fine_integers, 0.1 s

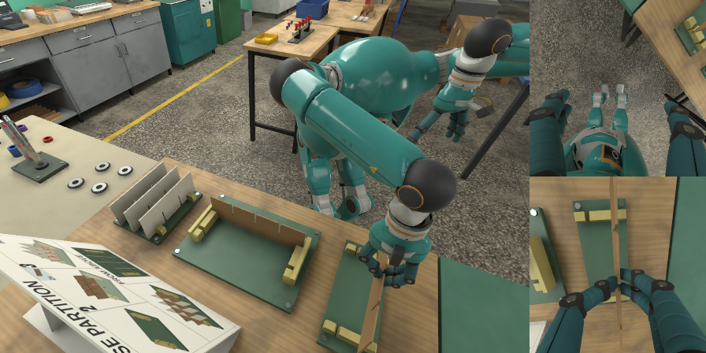R 594 -341 123, 5 6 -100, 72 69 8, 0, tips 0 -6 144, 12 7 146, -12 7 146. L 368 -55 222, 0 0 -100, 0 -100 0, 126, tips 0 75 145, 12 -74 147, -12 -74 147. Base. Camera 744 -642 602, -69 25 -68, 33 94 2
59404,-34109,12274,12130,28663,1173,0,0,-648,14390,1151,702,14572,-1152,670,14588,36767,-5533,22248,31413,0,-11,12610,0,7513,14545,1152,-7402,14656,-1151,-7403,14656,0,0,0

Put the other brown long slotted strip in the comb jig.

57255,-36638,14395,14519,27464,1126,0,0,2048,12537,1152,-1510,13366,-1151,-1559,13277,36753,-5543,22250,31414,1,-7,12610,0,7513,14545,1151,-7402,14656,-1151,-7403,14656,3,2,-1
